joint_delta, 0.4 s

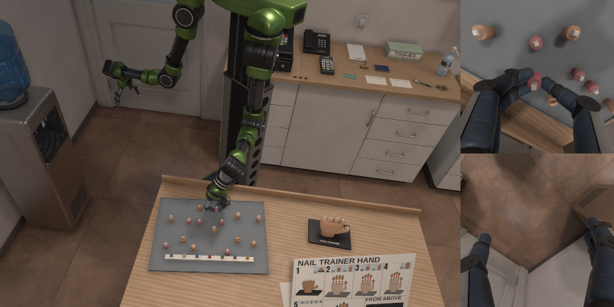R joints 59 12 79 -36 -111 -66, 248 -611 863, 0 0 -100, 100 0 0, 126, tips 0 -75 146, 12 74 147, -12 74 147. L joints 31 -8 114 27 -76 137, 428 369 933, 0 0 -100, 98 -21 0, 9, tips 0 12 144, 12 -14 146, -12 -14 146. Torso joints 735. Base. Camera 1063 1015 2182, -52 -48 -71, -72 69 6

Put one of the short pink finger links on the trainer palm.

L673501537531428451491t500487494i500512495m500511496 B500500500
